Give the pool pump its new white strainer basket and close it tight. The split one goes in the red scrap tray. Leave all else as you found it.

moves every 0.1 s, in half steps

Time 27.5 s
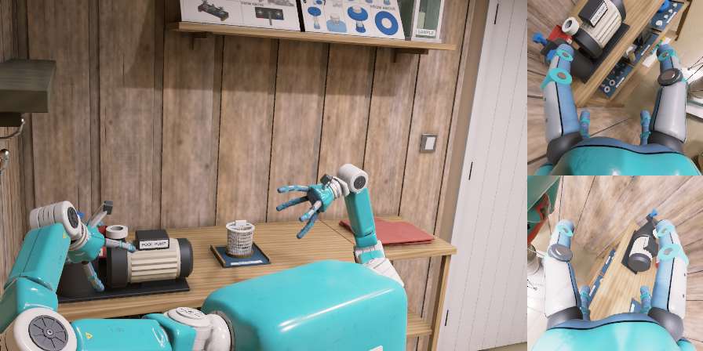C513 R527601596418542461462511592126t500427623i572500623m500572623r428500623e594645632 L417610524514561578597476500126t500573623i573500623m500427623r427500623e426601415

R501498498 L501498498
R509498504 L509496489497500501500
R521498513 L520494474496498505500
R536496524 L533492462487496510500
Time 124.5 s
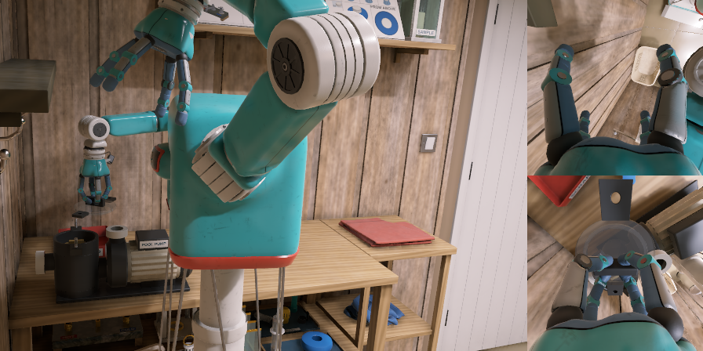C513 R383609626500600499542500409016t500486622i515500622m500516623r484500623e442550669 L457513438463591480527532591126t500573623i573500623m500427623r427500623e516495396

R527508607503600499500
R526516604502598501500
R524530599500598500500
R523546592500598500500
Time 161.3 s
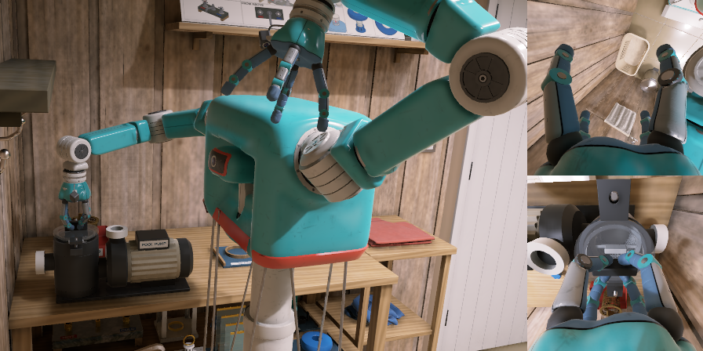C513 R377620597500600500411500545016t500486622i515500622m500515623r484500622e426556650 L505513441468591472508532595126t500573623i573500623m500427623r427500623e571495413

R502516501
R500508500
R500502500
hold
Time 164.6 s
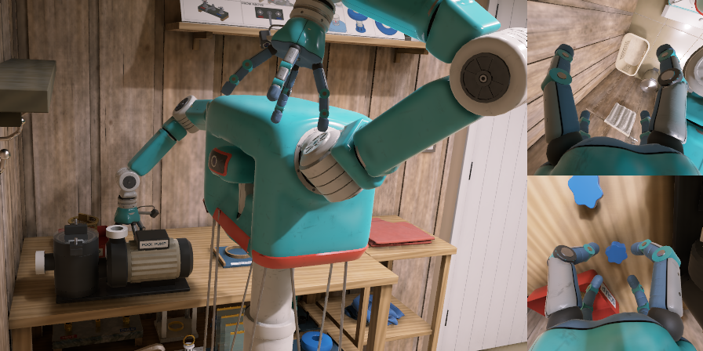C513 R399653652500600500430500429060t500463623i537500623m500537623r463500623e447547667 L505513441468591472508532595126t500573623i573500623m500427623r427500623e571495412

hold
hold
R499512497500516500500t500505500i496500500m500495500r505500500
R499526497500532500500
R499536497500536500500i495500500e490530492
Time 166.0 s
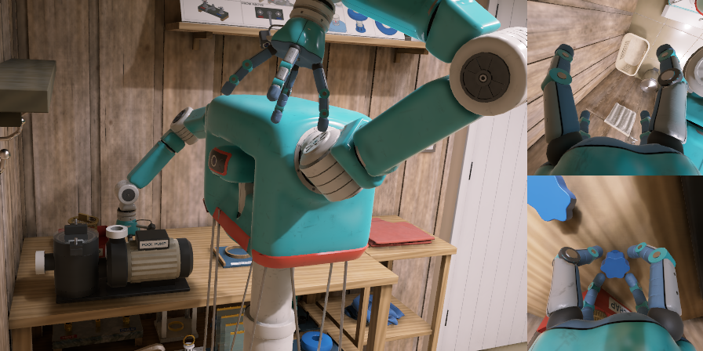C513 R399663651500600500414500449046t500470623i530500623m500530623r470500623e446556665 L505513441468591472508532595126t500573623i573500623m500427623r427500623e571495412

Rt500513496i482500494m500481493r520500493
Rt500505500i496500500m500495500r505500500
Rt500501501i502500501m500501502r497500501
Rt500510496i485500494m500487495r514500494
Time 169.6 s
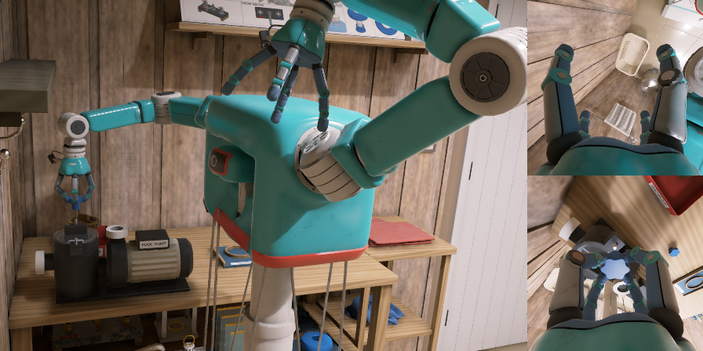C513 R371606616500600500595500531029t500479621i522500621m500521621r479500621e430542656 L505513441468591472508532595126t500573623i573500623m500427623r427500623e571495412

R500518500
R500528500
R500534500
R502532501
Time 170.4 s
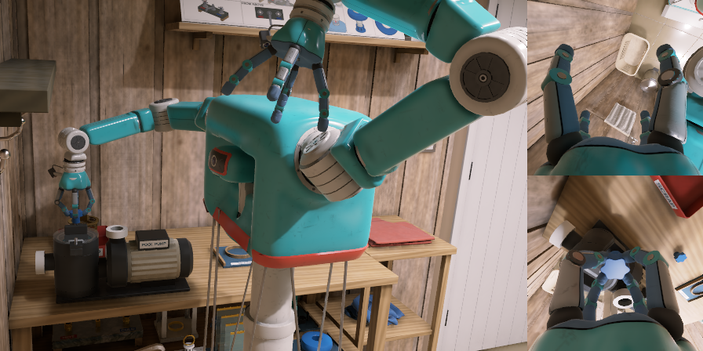C513 R371617616500600500595500531029t500479621i522500621m500521621r479500621e430547655 L505513441468591472508532595126t500573623i573500623m500427623r427500623e571495412

Ri463501473m501463471r535501476
R500504500i463501473m501463471r535501476
Ri463501473m501463471r535501476
Ri463501473m501463471r535501476
R500504500501512498500i463501473m501463470r535501476
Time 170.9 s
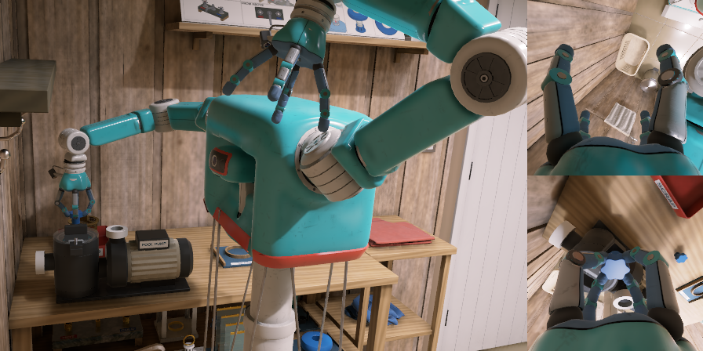C513 R371618616500600500595500530029t500479621i522500621m500521621r479500621e430547655 L505513441468591472508532595126t500573623i573500623m500427623r427500623e571495412

R500504500501534498500i463501473m501463470r535502476
R500504500500562500500i463501473m501463470r535502476
R500504500500588500500i463502473m501463470r535502476
R500504500500604500500i463502473m501463470r535502476e500500500
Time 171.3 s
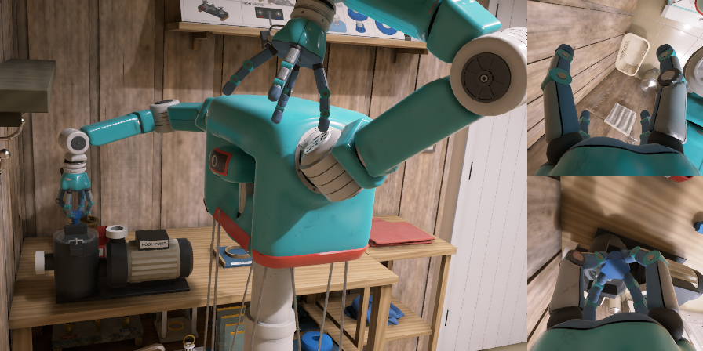C513 R371618616500600500598500479029t500479621i522500621m500521621r479500621e430548655 L505513441468591472508532595126t500573623i573500623m500427623r427500623e571495412

R500504500501608498500i463502473m501463470r535502476
R500504500501608498500i463502473m501463470r535502476
R500504500501608498500i463502473m501463470r535502476
R500504500500608500500i463502473m501463470r534502476
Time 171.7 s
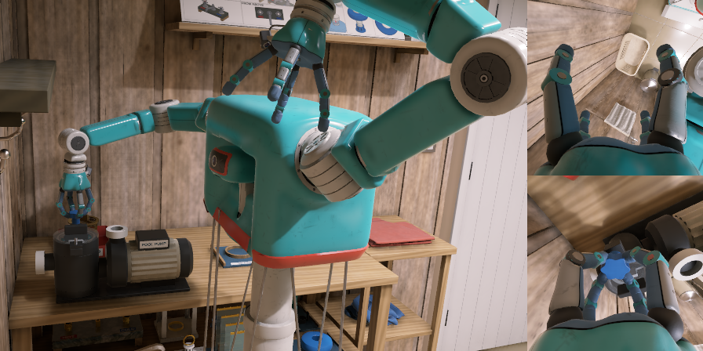C513 R371618616500600500554500416029t500479621i522500621m500521621r479500621e430548655 L505513441468591472508532595126t500573623i573500623m500427623r427500623e571495412

R500504500500610500500i463502473m501463470r534502476
R500504500501610498500i463502473m501463471r534502477
R500504500501608498500i463502473m501463471r534502477
R502504501500608500500i463502473m501463471r534502477
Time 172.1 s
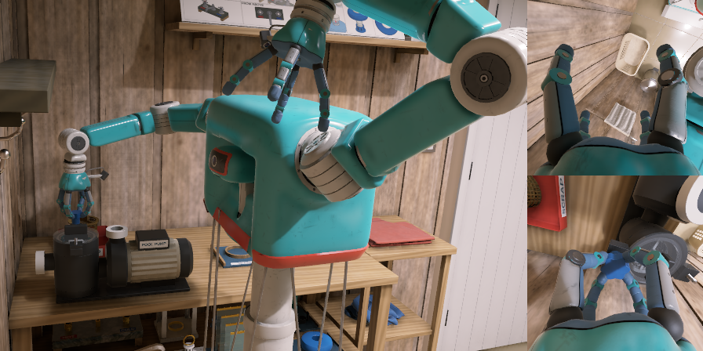C513 R371618616499600500477500403029t500479621i522500621m500521621r479500621e430549655 L505513441468591472508532595126t500573623i573500623m500427623r427500623e571495412

R502504501500608500500i463502473m501463470r534502477
R500504500501610498500i463502473m501463470r534502477e500500500
R501504498501610498500i463502473m501463470r534502477
R501504498500608500500i463502473m501463471r534502477
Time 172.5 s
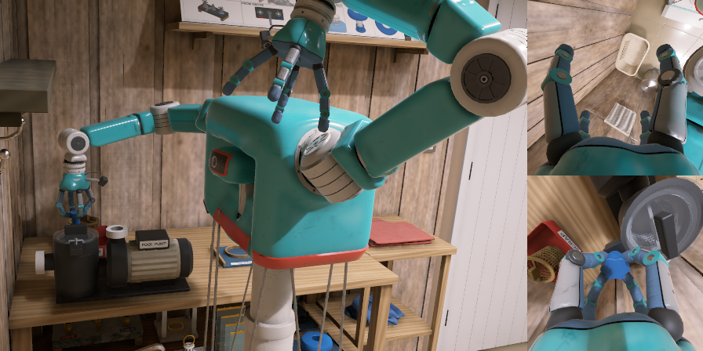C513 R371618616500600500414500449029t500479621i522500621m500521621r479500621e430549655 L505513441468591472508532595126t500573623i573500623m500427623r427500623e571495413

R501504498500608500500i464502473m501463471r534502477
R501504498500608500500i464502473m501463471r534502477
R501504498500610500500i464502473m501463470r534502477
R501504498500610500500i464502473m501463470r534502477
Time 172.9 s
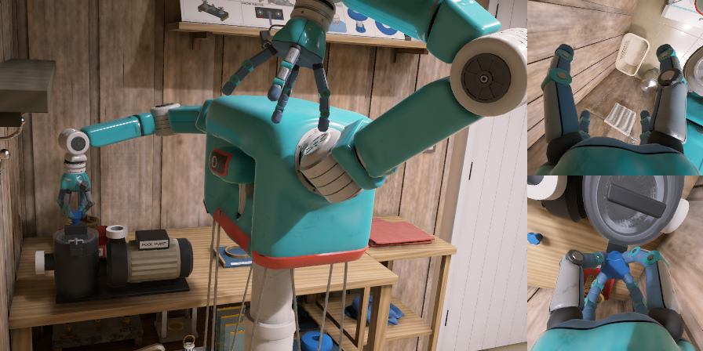C513 R371618616500600500401500517029t500479621i521500621m500521621r479500621e430551655 L505513441468591472508532595126t500573623i573500623m500427623r427500623e571495413

R501504498500608500500i464502473m501463470r534502477
R501504498500608500500i464502473m501463470r534502477
R501504498500608500500i464502473m501463470r534502477
R501504498500610500500i464502473m501463470r534502477
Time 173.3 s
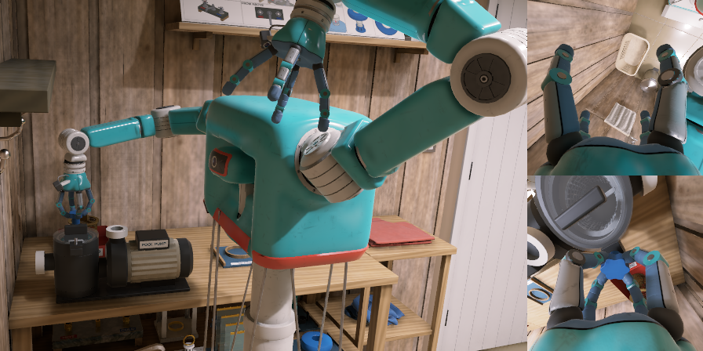C513 R371618616500600500452500588029t500479621i521500621m500521621r479500621e431552655 L505513441468591472508532595126t500573623i573500623m500427623r427500623e571495413

R498504499502608501500i464502473m501463470r534502477
R498504499502608501500i464502473m501463470r534502477e499504497
R498504499500610500500i464502473m501463470r534502477
R498504499500586500500i464502473m501463470r534502477
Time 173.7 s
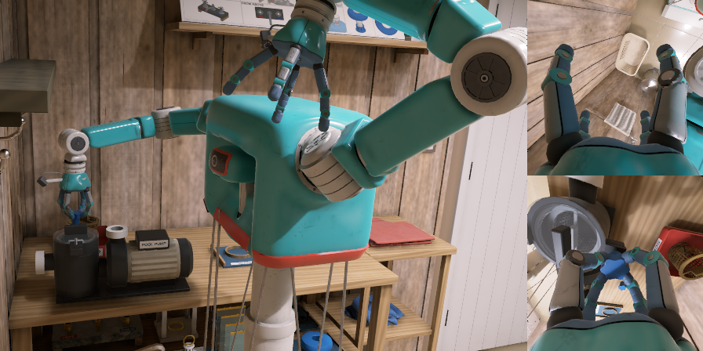C513 R371618616500600500528500596029t500479621i521500621m500521621r479500621e431553655 L505513441468591472508532595126t500573623i573500623m500427623r427500623e571495412

R500502500502542501500i464502474m501463470r534502477
Ri464502474m501463470r534502478
R498504499500502500500i464502474m501463470r534502478
Ri464502474m501463470r534502478
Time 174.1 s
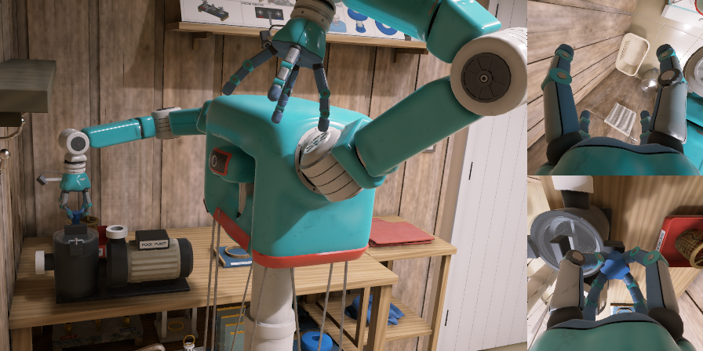C513 R371618616500600500538500593029t500479621i521500621m500521621r479500621e431553655 L505513441468591472508532595126t500573623i573500623m500427623r427500623e571495412

Ri464502474m501463470r534502478
Rt500514493i479501490m501478488r519501491
Rt500501500i499500500m500499500r501500500
R498504499500496500500t500499500i501500500m500501500r499500500
R500504500500492500500t500498500i502500500m500502500r498500500
R500504500501472498500t500497500i503500500m500502500r497500500
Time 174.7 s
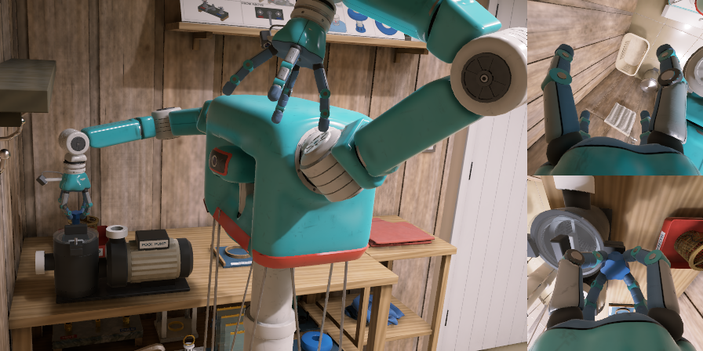C513 R371618616500600500535500594034t500477622i524500622m500524622r476500622e431553655 L505513441468591472508532595126t500573623i573500623m500427623r427500623e571495412

R500502500501442498500t500492500i507500500m500507500r492500500
R500498500500414500500t500492501i509500501m500508501r490500501
R502496501499394502500t500493501m500507501r491500501
R502496501498384499500i504500501m500505501r496500501
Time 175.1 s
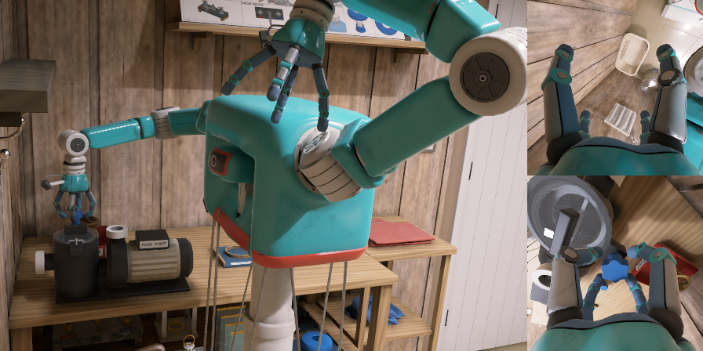C513 R371619615500600500476500597049t500469622i532500622m500531622r467500623e431553655 L505513441468591472508532595126t500573623i573500623m500427623r427500623e571495412

R500498500498382499500
R500498500498380499500
R500496500500380500500
R500496500500380500500
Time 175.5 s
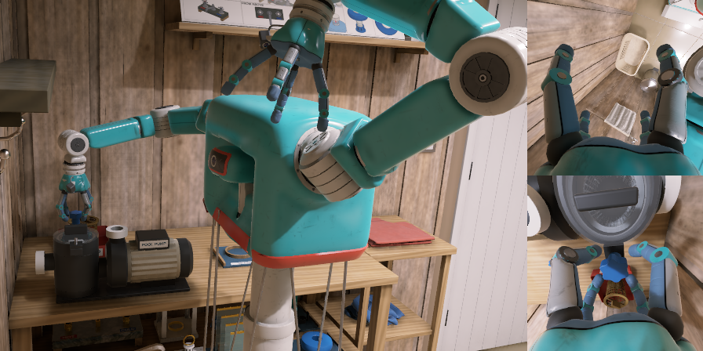C513 R371619616500600500410500543053t500467623i533500623m500533623r466500623e430552655 L505513441468591472508532595126t500573623i573500623m500427623r427500623e571495412

R502498501498380499500
R502498501498380499500
R500498500498380499500
R500498500500380500500e496490498
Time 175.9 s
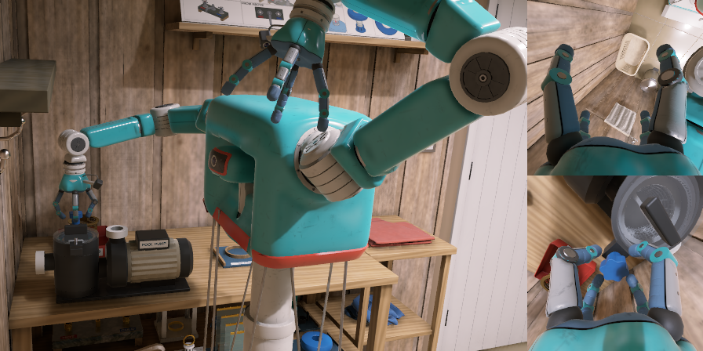C513 R371619616500600500410500456053t500467623i533500623m500533623r466500623e430551655 L505513441468591472508532595126t500573623i573500623m500427623r427500623e571495412

R502498501500380500500
R502496501498380499500
R502498501498380499500
R500498500498380499500
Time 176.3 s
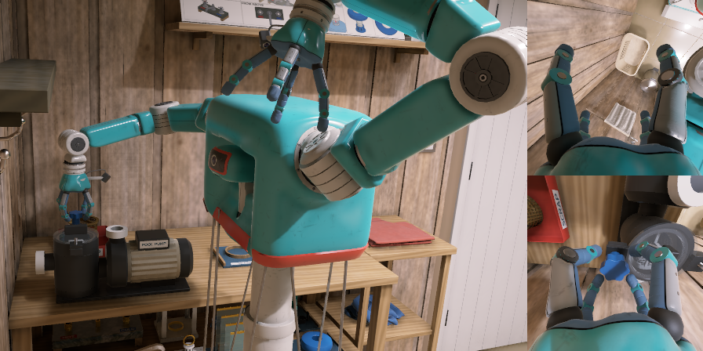C513 R371619616500600500478500402053t500467623i533500623m500533623r466500623e430549655 L505513441468591472508532595126t500573623i573500623m500427623r427500623e571495412

R500498500500378500500
R500498500500380500500
R500496500498380499500
R502496501498380499500
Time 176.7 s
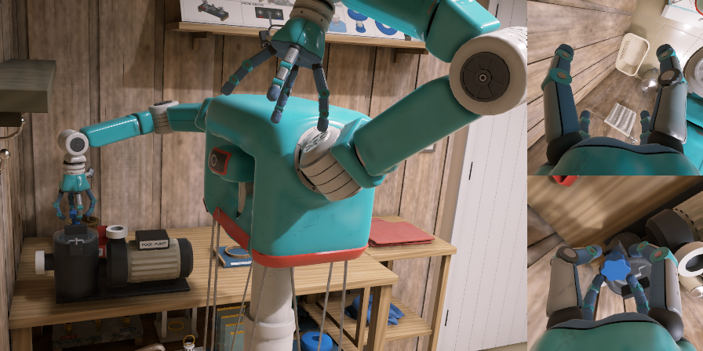C513 R371619616500600500554500416053t500467623i533500623m500533623r466500623e430549655 L505513441468591472508532595126t500573623i573500623m500427623r427500623e571495412

R502498501497380501500
R500498500497380501500
R500498500500380500500
R500496500500406500500
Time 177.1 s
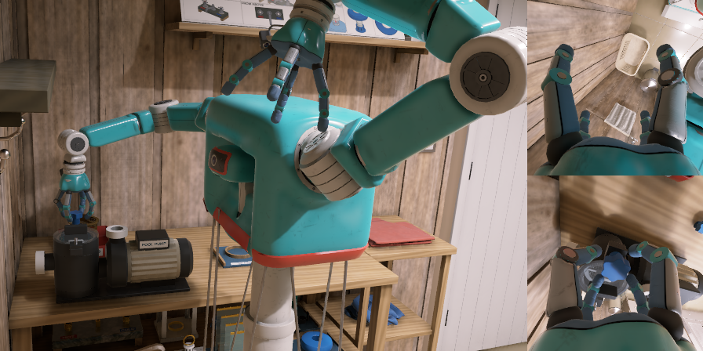C513 R371618616500600500600500500053t500467623i533500623m500533623r466500623e430548655 L505513441468591472508532595126t500573623i573500623m500427623r427500623e571495412

R503498499500454500500
R502498501500488500500
hold
hold
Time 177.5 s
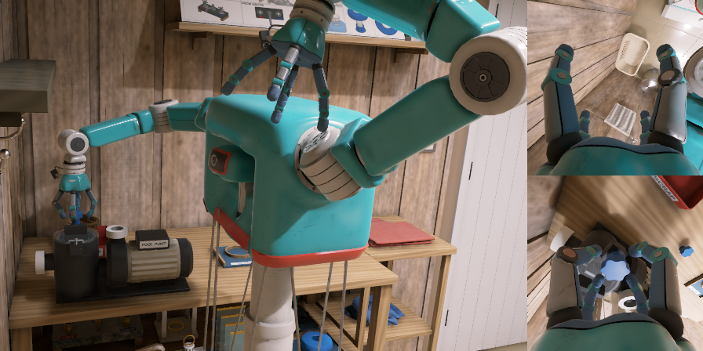C513 R371618616501600500598499521053t500467623i533500623m500533623r466500623e429548655 L505513441468591472508532595126t500573623i573500623m500427623r427500623e571495412

Rt500507500i492500500m500492500r508500500
Rt500511500i489500500m500489500r512500500
Rt500511500i489500500m500489500r512500500
Rt500503499i495500499m500495499r506500498
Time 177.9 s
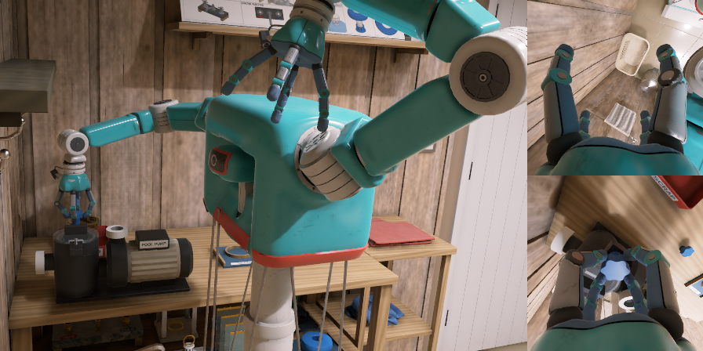C513 R371618616500600500598499521033t500477623i524500623m500524623r476500624e429548655 L505513441468591472508532595126t500573623i573500623m500427623r427500623e571495412

Rt500512495i481500492m500482492r519500491
Rt500521488i468500481m500469481r531500480
Rt500527483i462500472m500463473r538500472
Ri462500472r538500472
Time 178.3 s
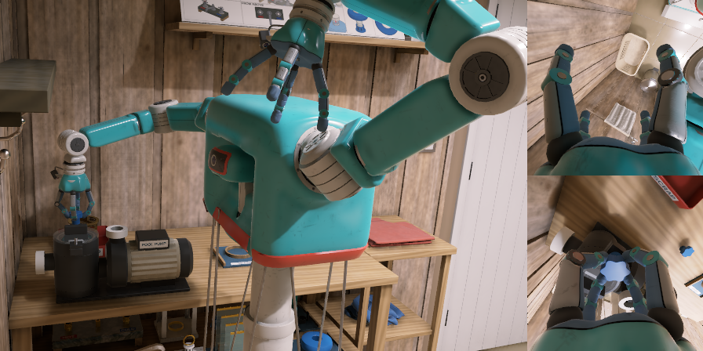C513 R371619616501600500598499521029t500479621i522500622m500521622r478500622e429548655 L505513441468591472508532595126t500573623i573500623m500427623r427500623e571495412

R500496500500518500500
R500496500500550500500m500464473
R502496501500580500500i462500472e501492503
R502496501502600501500m500463473
